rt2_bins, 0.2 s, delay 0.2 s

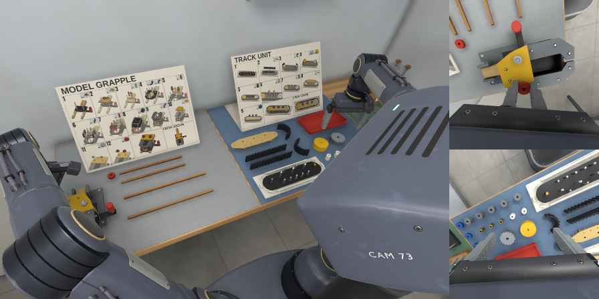R 410 -454 161, 0 0 -100, 34 94 0, 110. L 448 441 128, -1 -1 -100, -95 31 0, 22. Base. Camera -43 205 749, 61 -29 -73, -39 -92 4

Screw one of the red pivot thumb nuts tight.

0 128 128 128 128 128 128 0 128 128 128 129 129 38 255 128 128 128
